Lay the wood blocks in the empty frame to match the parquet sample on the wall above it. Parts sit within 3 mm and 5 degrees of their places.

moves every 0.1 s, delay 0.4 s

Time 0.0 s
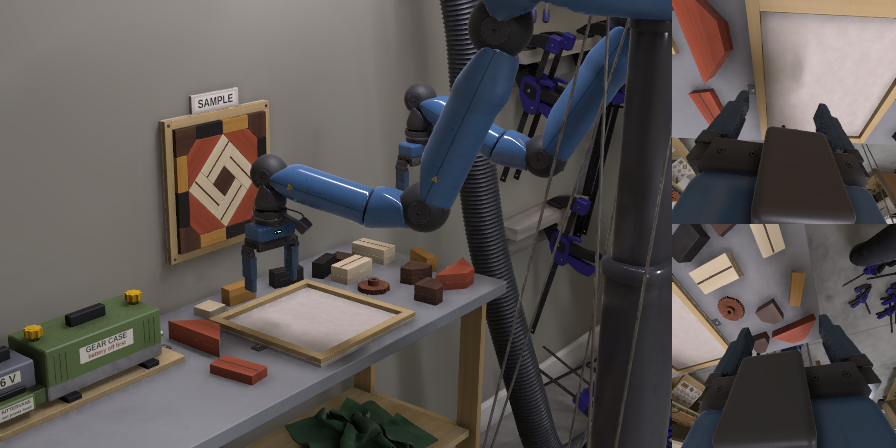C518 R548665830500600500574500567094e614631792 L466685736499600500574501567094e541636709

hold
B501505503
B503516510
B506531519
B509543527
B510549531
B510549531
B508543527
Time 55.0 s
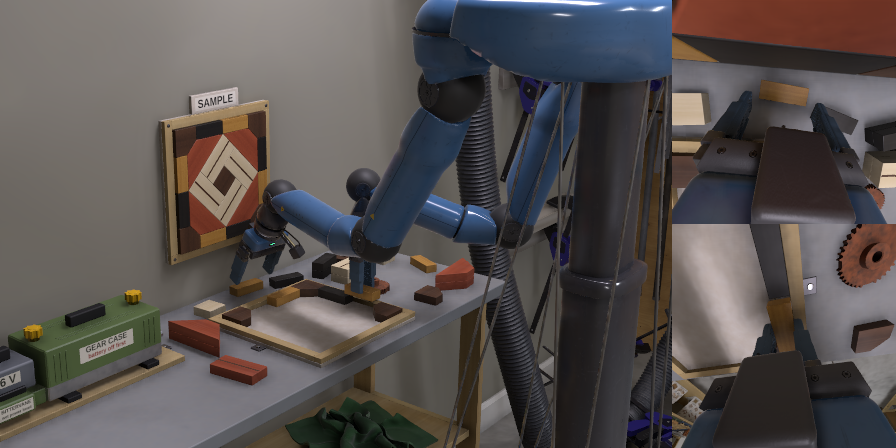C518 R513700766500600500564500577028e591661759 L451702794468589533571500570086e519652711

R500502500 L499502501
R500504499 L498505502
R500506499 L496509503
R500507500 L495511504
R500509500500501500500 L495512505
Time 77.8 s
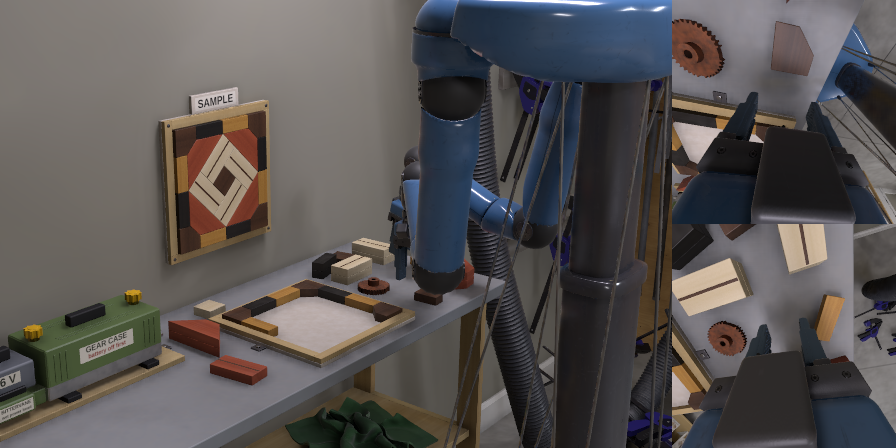C518 R540698827485598515571501570042e606664767 L545698774500600500580500440070e547662698

R505505503500506500500
R502503501
hold
R500499500
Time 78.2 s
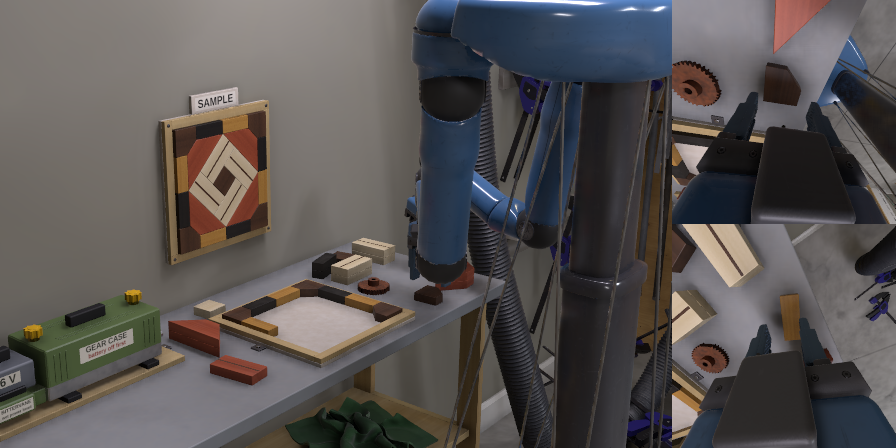C518 R551700836490598517587501550042e608664768 L552701781500600499580500440070e549660704

hold
hold
hold
L500505501
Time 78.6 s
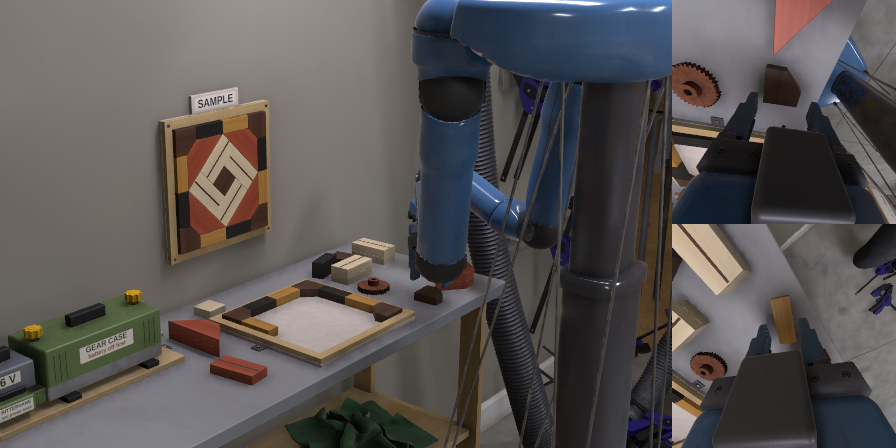C518 R553701836491598517589501545042e608664767 L552701782500600500580500440070e549660704

R500500500 L499511501
L499515501
L499516501
L499512500
L499507500
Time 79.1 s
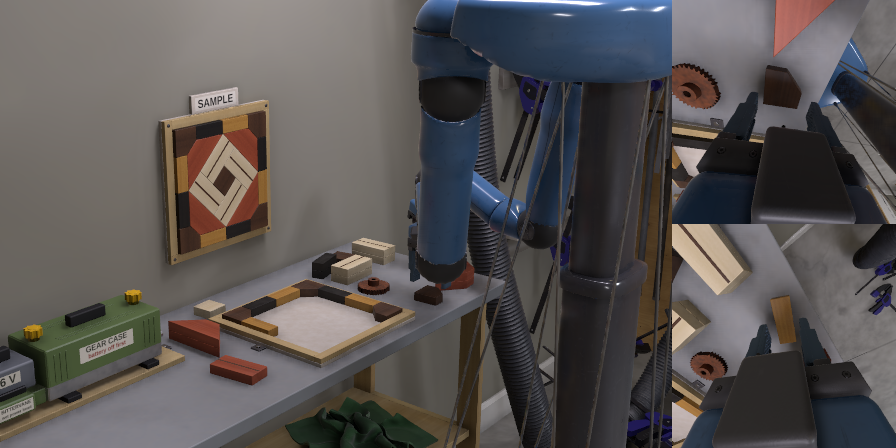C518 R553701836491598517589501545042e608664767 L552703782500600500580500440070e549660704

L500504500
hold
hold
L500499500501500500460
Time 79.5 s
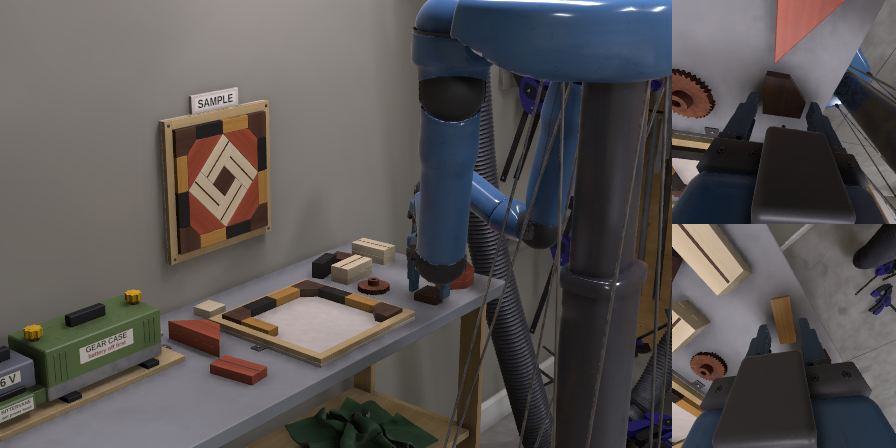C518 R553701837491598517589501545042e608664767 L551709782500600500580500440070e549660704

L500499500500500500460
L500500499500500500460
hold
L500500500500500500460
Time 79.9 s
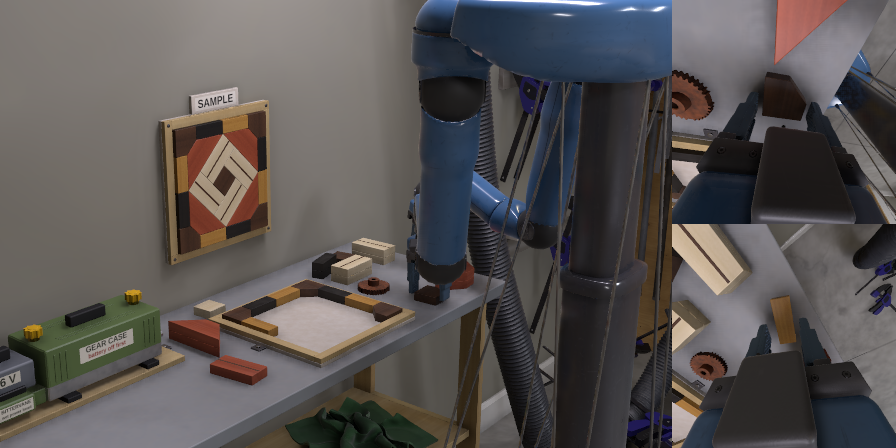C518 R553701836491598517589501545042e608664767 L551710782500600500580500440070e549660704

L500500500500500500490
L500498500500500500490
L499492499500499500490
L498485497500497500500
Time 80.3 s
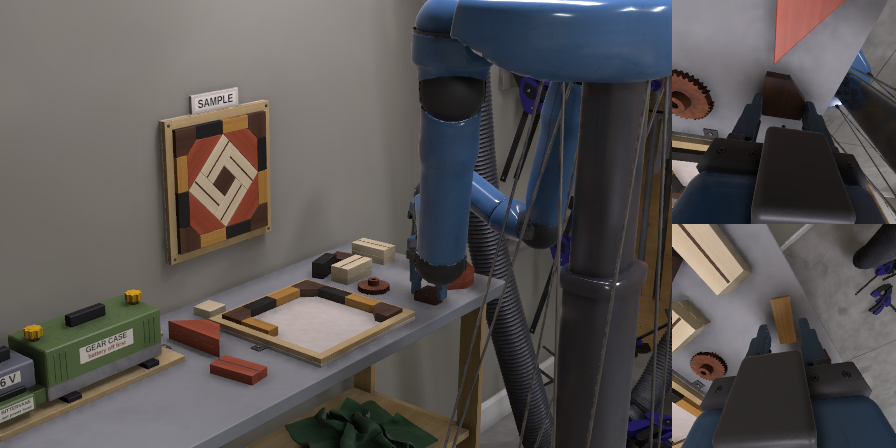C518 R553701836491598517589501545042e608664767 L551710782500600500580500440057e549661703

L492477489500491500500
L485472481500486500500
L478475475501483500500
L475482471502483500500
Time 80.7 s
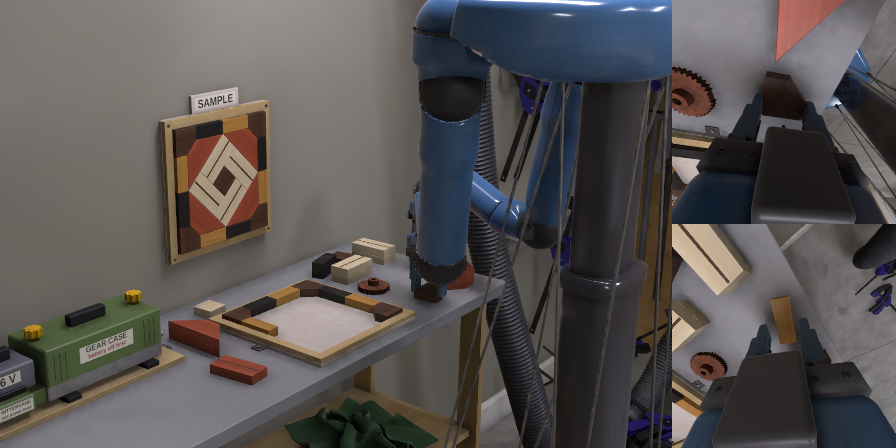C518 R553701837491598517589501545042e608664767 L551707782500600500581500441056e548661703

L474491469502482501500
L473498469502482501500
L473500469501482500500
L474500469501482500500
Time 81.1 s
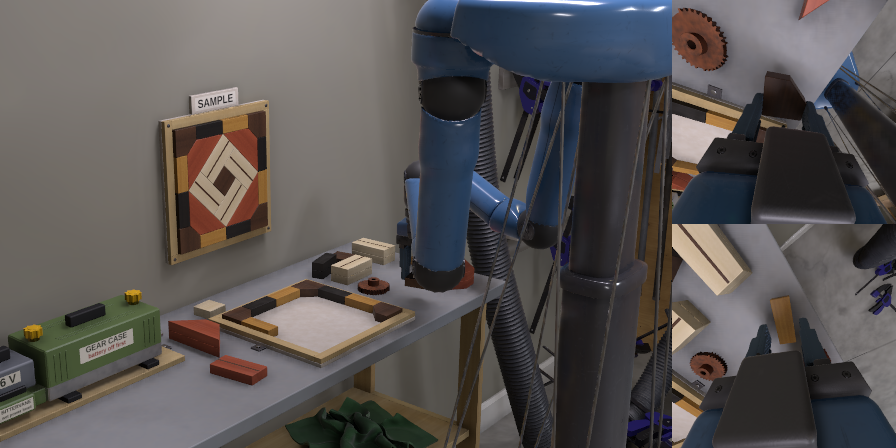C518 R553701837491598517589501545042e608664767 L544697773500600502592500460056e547662698

L474500469500483500500
L474500469500483500500
L474500469500482501500
L474500468500482501500
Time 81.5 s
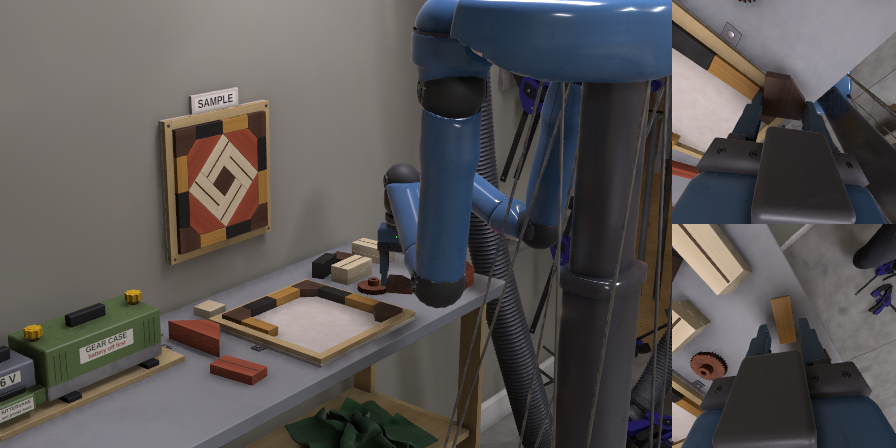C518 R553701836491598517589501545042e608664767 L533695761500600505599501483056e546665685

L474500468499483500500
L474500468499483500500
L474500469499482500500
L474500469499482500500
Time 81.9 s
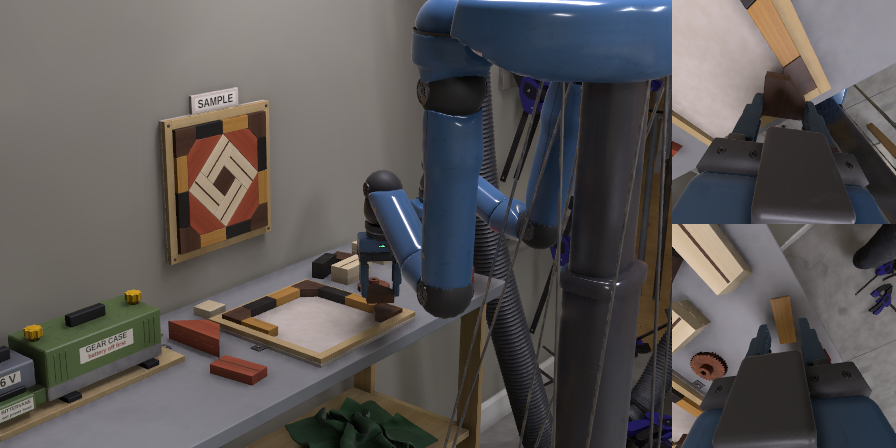C518 R553701836491598517589501545042e608664767 L520695745498600505599501514056e548665674

L473500469499482500500
L473501469499482500500
L474503469499483500500
L476505470498483499500
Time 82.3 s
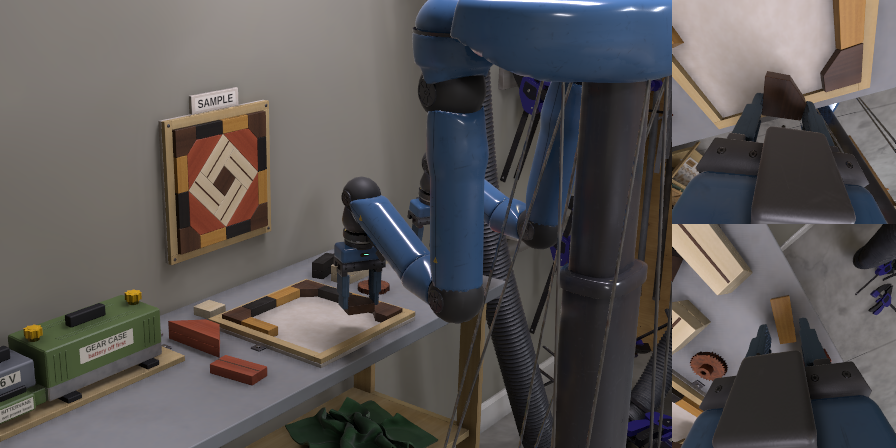C518 R553701836491598517589501545042e608664767 L509695731498600504592500540056e552665668

L481509476498484498500
L485511482498486498500
L490509489498490499500
L495505495499495500500
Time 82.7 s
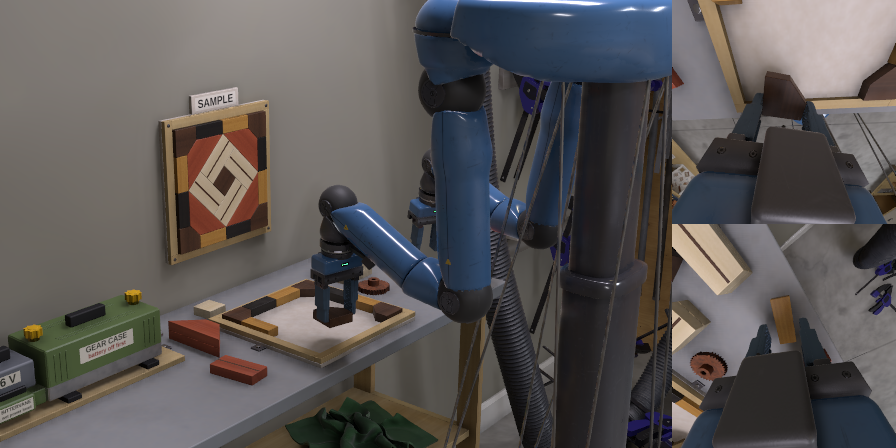C518 R553701836491598517589501545042e608664767 L498696717498600503578500563056e556665667

hold
hold
L501500500
hold
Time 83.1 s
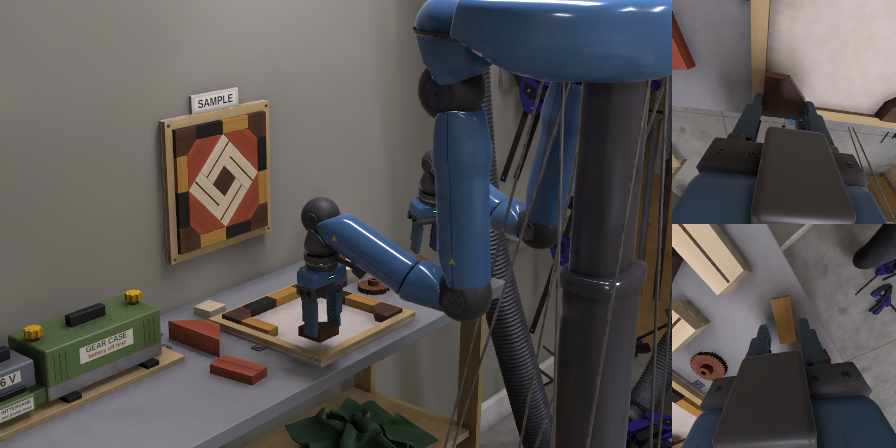C518 R553701836491598517589501545042e608664767 L492700710500600500565500576056e556665669

hold
hold
hold
R500504500 L500501500500499500500
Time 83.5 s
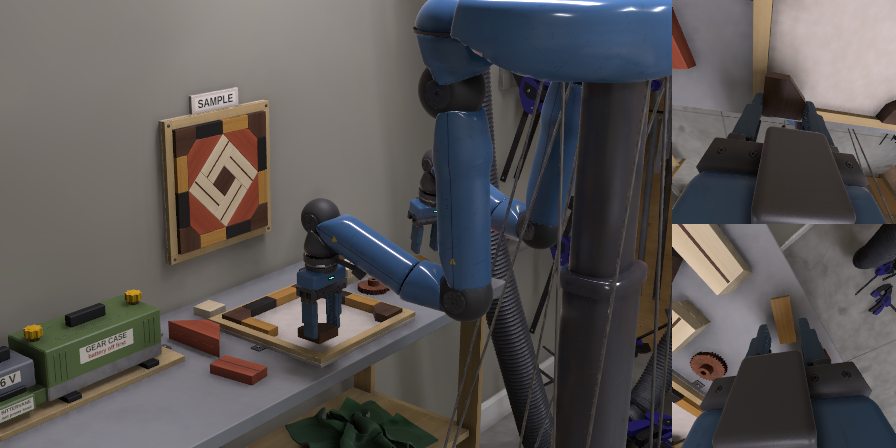C518 R553701836491598517589501545042e608664767 L492700710500600500565500576056e556665669

R500510500501500499500 L500504500500498500500
R499514500 L500506500
R499515501 L500507500
R500512501 L500509500
R501508500 L501511500
L501509499
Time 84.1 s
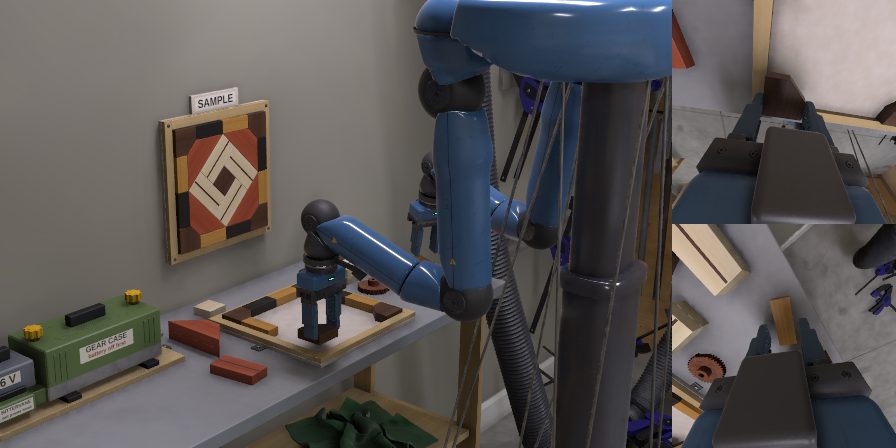C518 R553703837491598518589500545042e609664767 L492701710500600500563500577056e556665669

L500506498
L500503497
L500501498
hold
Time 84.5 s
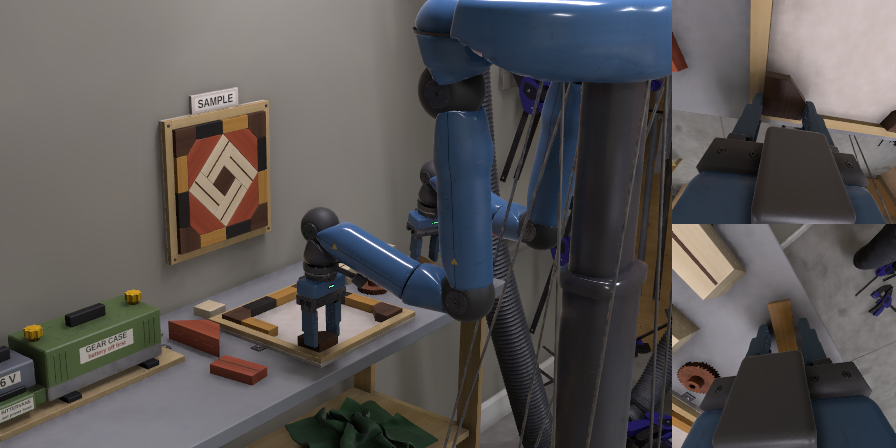C518 R553709837492598518589499545042e609664766 L492705710500600500563500577056e557664668

hold
R499500499500500500460 L500501499500500500510
R499500499500500500460 L500501499500500500508
R500500500500500500460
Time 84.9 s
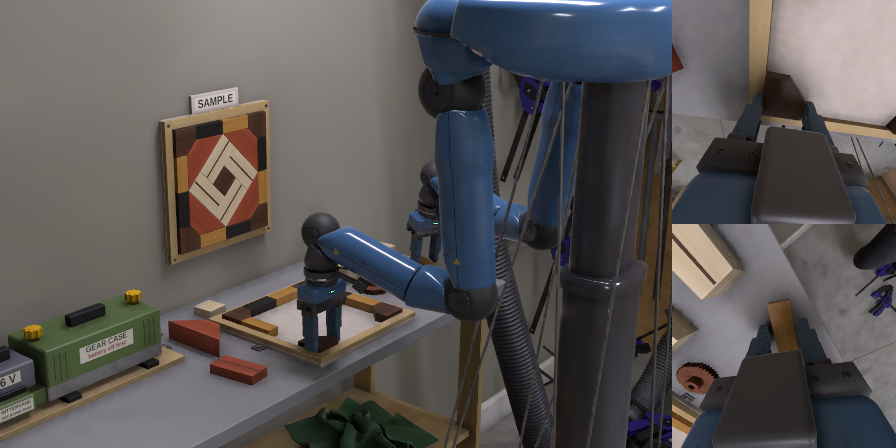C518 R553709837492598518589499545042e609664766 L492707710500600501564500577056e558664668

hold
R500499500500500500464
hold
R500496499 L499496499
R499489498500498500500 L498489498
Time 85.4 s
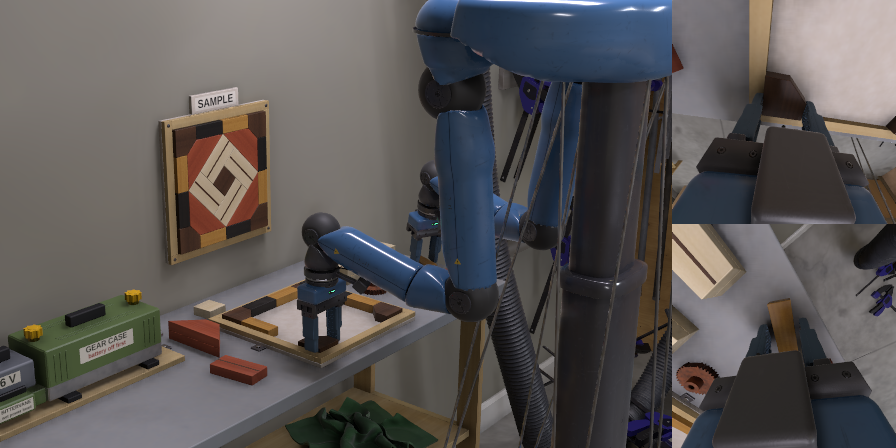C518 R553709837492598518589499545036e609664766 L492707710500600501564500577057e558664668

R496481492500494500500 L491483493
R491473482500488500500 L479478484
R487473472500484500500 L468480476500500501500
R484479465500482500500 L462489470500500502500
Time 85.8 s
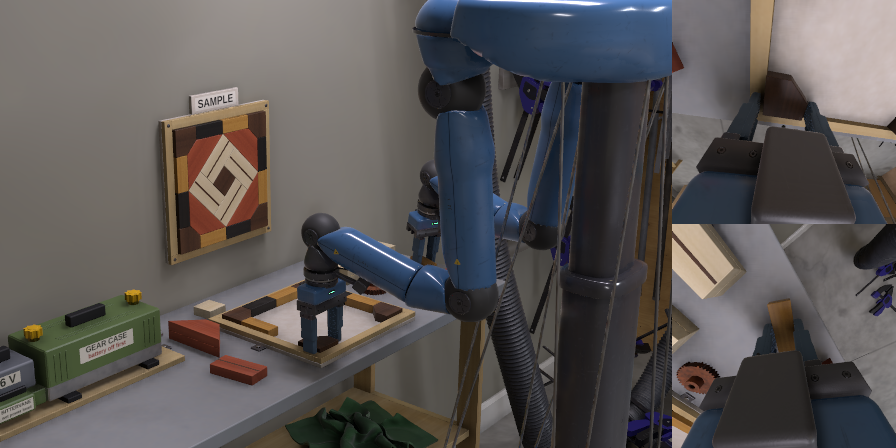C518 R553708837492598518589499545028e609664766 L492707709500600500564500577064e558664668

R483487462500482500500 L464496470
R482494461499482500500 L470498475500500501500
R483499462499482500500 L479499484
R483500462499481500500 L489500492
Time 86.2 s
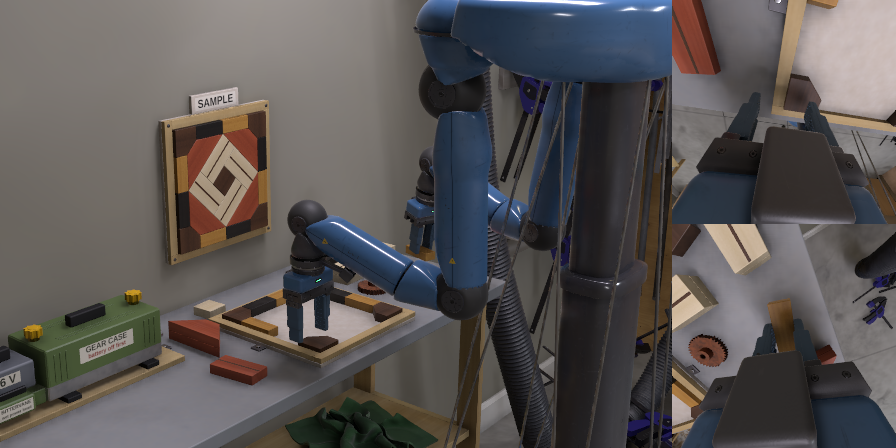C518 R549698829489598517581499559028e609664765 L484699703499600501563500577064e553665672

R483501462499481500500 L496500496
R483501462500482500500 L499500499
R483500461500482500500
R483499461499482500500 L500500500
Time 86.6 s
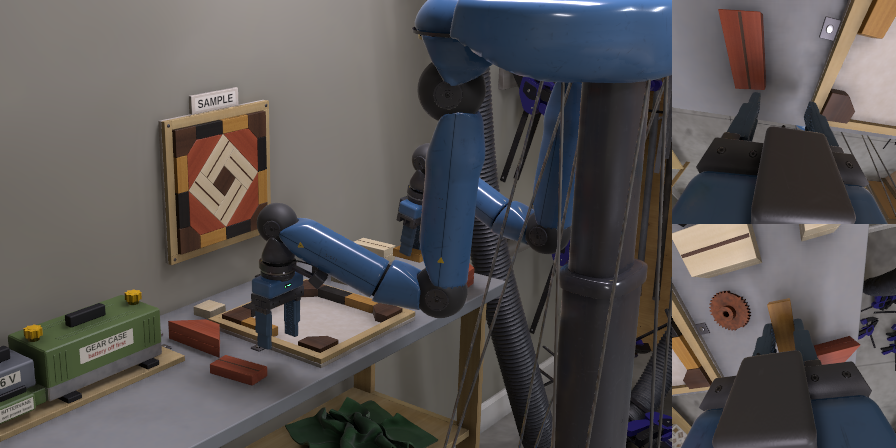C518 R542695814485598514564499577028e612665761 L472697693498600501563500577064e545665675

R483500461499482500500
R483500461499482501500
R483500462499482501500
R483500462500482500500
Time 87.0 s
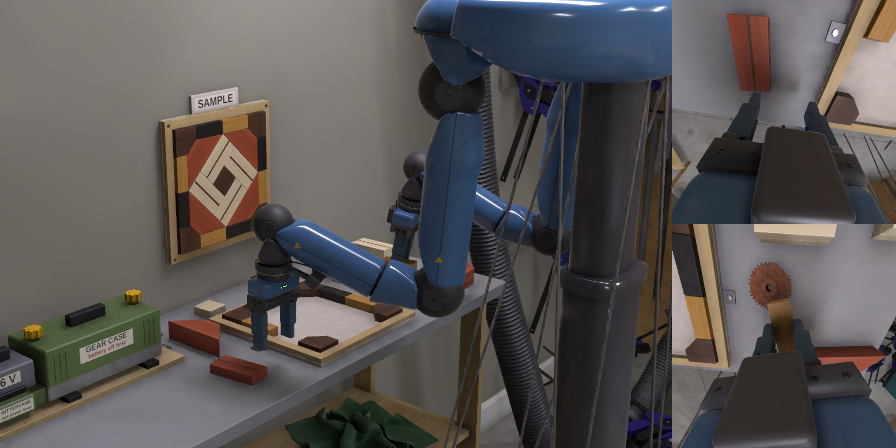C518 R534695795482598509537499593028e613665759 L470698691498600501563501577064e544665675

R483500461500481500500
R483500461499481500500
R483499462499482500500
R484500462499482500500
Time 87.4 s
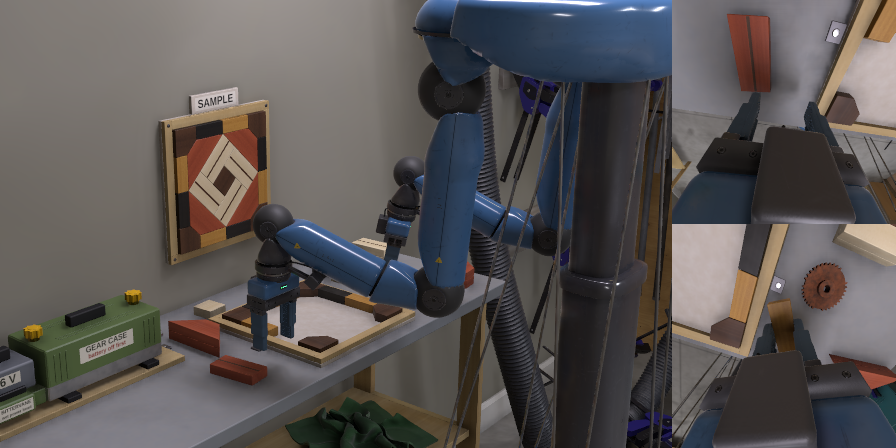C518 R527695778480598503510499599028e611665758 L470698691498600501563501577064e544665675

R484500461500482500500
R484500461500482500500
R483499462499482500500
R483499462499482500500
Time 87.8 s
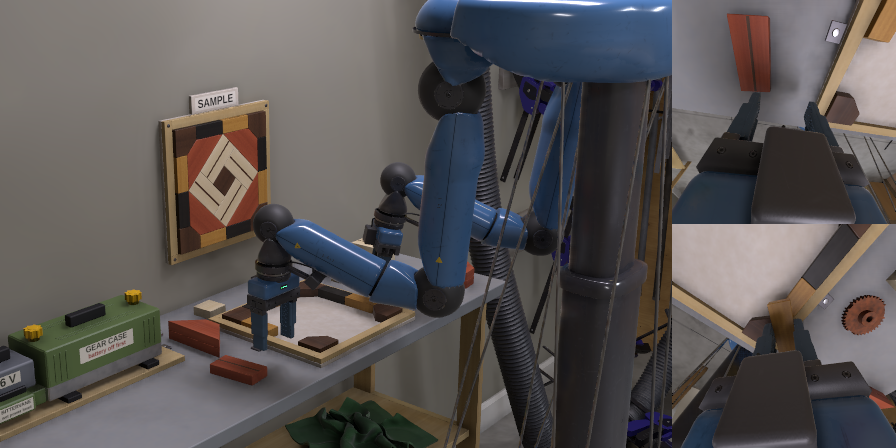C518 R519695761481598497482499598028e606664758 L470698691498600501563501577064e544665675

R484501462499482500500
R485503463500482500500
R487506467500482500500
R490509474499484501500
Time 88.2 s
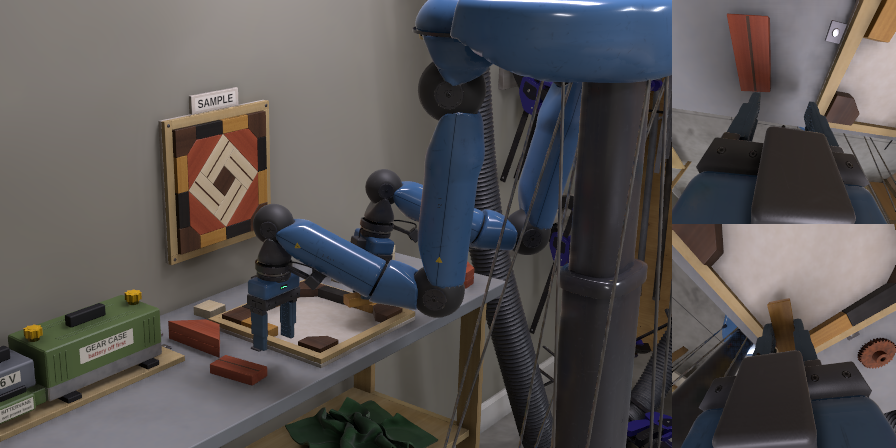C518 R513696746483598493458499591028e598663755 L470698691498600501563501577064e544665675

R493509483499488501500
R496507491500492500500
R499504496
R500501499
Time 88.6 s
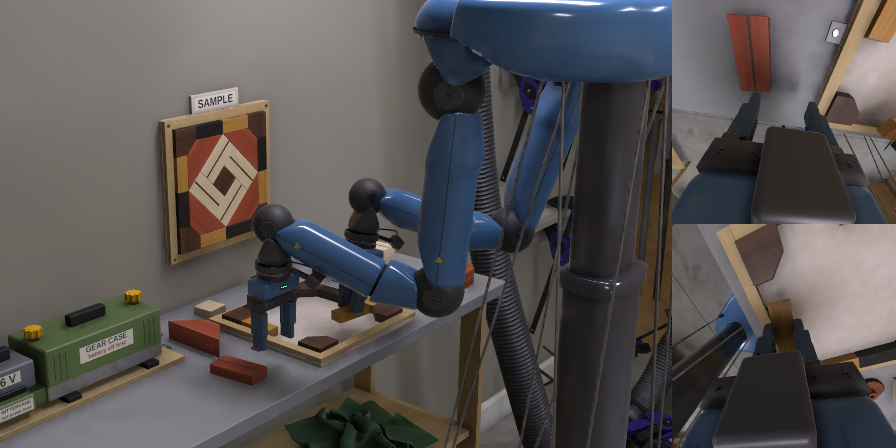C518 R506697727486598488432500574028e589661751 L470698691498600501563501577064e544665675

hold
hold
hold
hold
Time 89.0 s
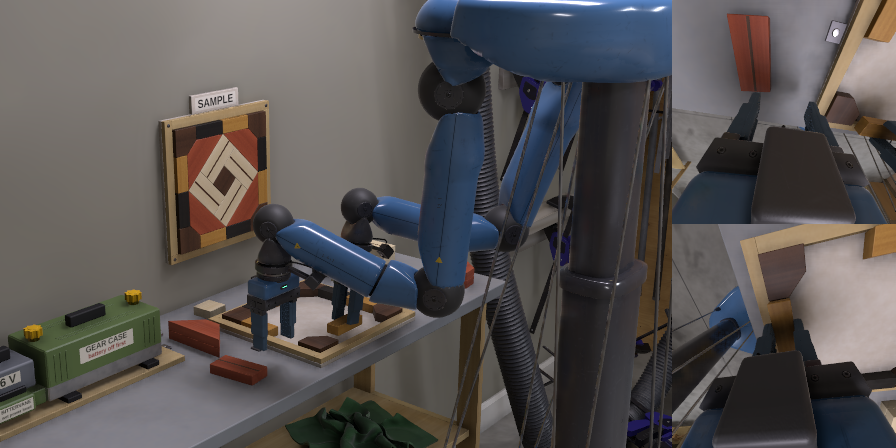C518 R503700722488598485423500564028e587660749 L470698691498600501563501577064e544665675

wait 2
R501501502499499500500
R502503503499499501500
R501505502
R500507500
R500509500
R500510500
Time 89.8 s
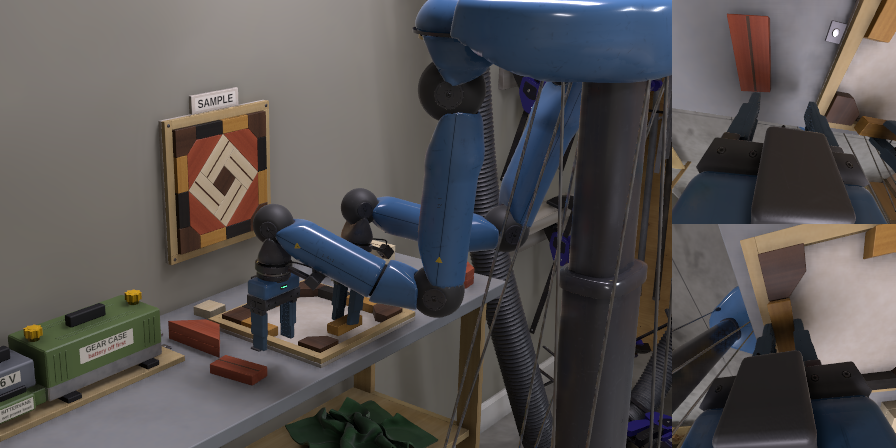C518 R504701723488598485423500564028e587660750 L470698691498600501563501577064e544665675

R500509499
R501506498
R500503498
R500501498500500500510
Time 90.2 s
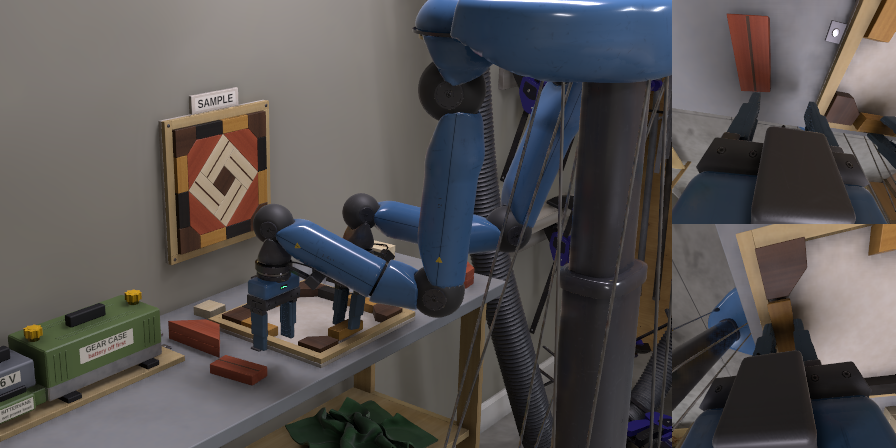C518 R504704723487598484423500564028e588660750 L470698691498600501563501577064e544665675

R500500498500500500508
hold
hold
R501499500 L500500500500500500478
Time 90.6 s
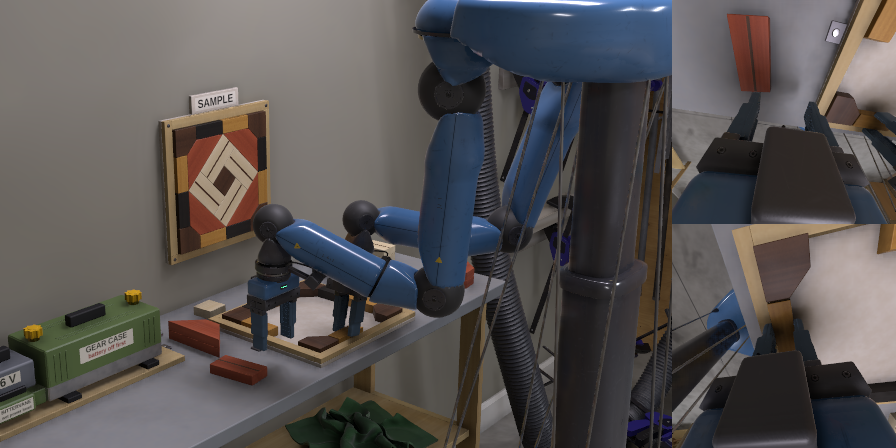C518 R504707723487598485423500564028e589660750 L470698691498600501563501577064e544665675

R501493502 L500499501500501500500
R502486506500499500500 L501499506500503500500
R507480516500498500500 L504499518500507500500
R513479528500497500500 L506500532501511500500
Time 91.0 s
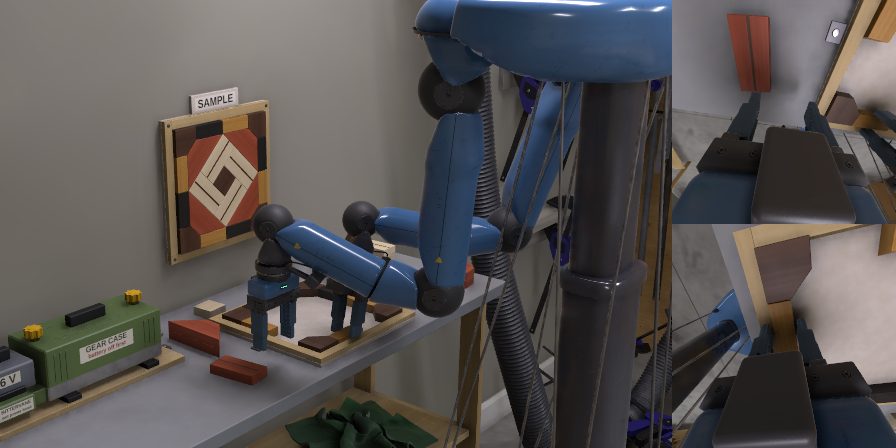C518 R504707722487598485423500564036e588660750 L470698691498600501563501577064e544665675

R518485539500496500500 L507500544502513501500
R521493545500495499500 L508499552503514502500
R522498548501495499500 L509499554503514502500
R522500548502496499500 L508500555504514502500
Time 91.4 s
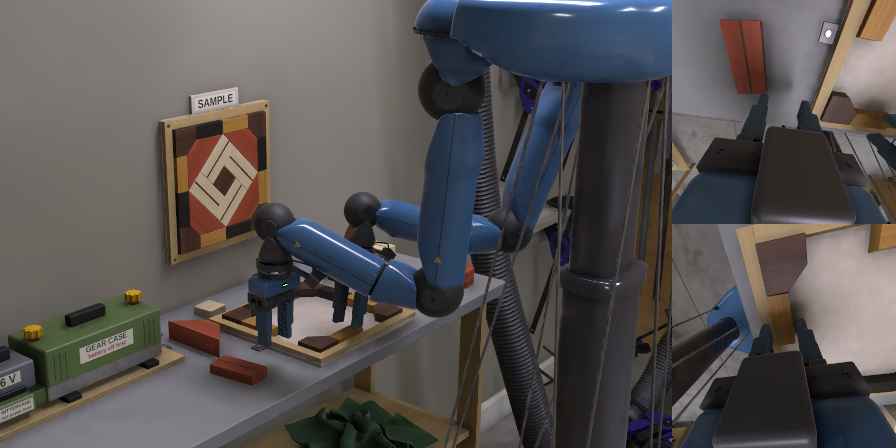C518 R505701725487598484422500563036e589661751 L470697695498600501567501574042e544665675

R522501548503496498500 L508500555505514502500
R522501548504496497500 L508500555505514502500
R522500549504496497500 L509500555505514502500
R522500549505496497500 L509499555506514502500
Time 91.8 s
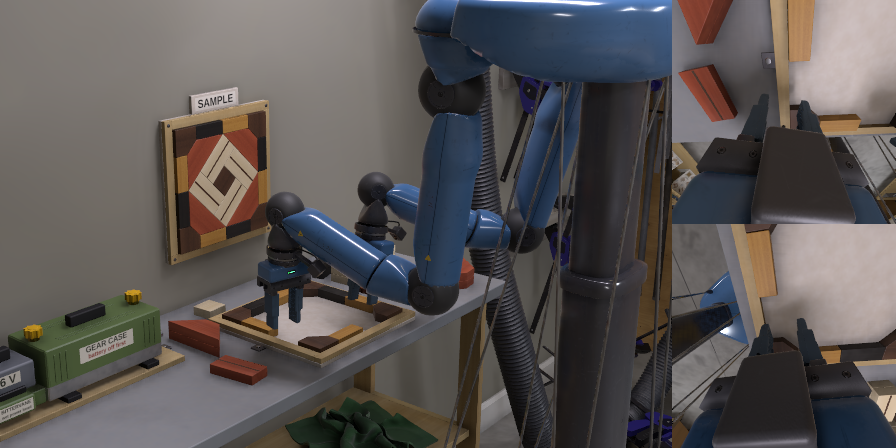C518 R513697742489598483418500558036e597663756 L473697713496600504580501560042e542665678

R522501549505496497500 L509499555506514502500
R522501549505495497500 L509499555506514501500
R521500548506495498500 L509499555505514501500
R520500545506496499500 L508499555505514501500
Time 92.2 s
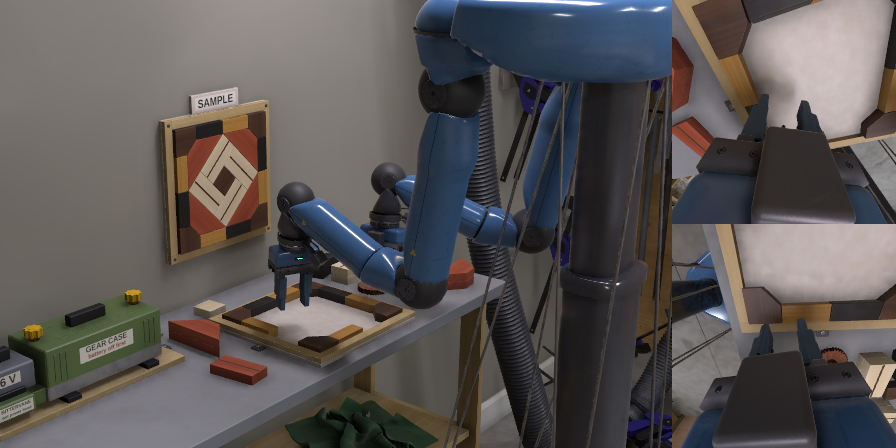C518 R523697766493599487415500552036e602664760 L477698740495599512592500540042e537664684

R517500538505496499500 L509499555505514500500
R512500529504497498500 L509499554504514500500
R507500518503498498500 L509499554503514500500
R503500508502499499500 L509499554503515500500
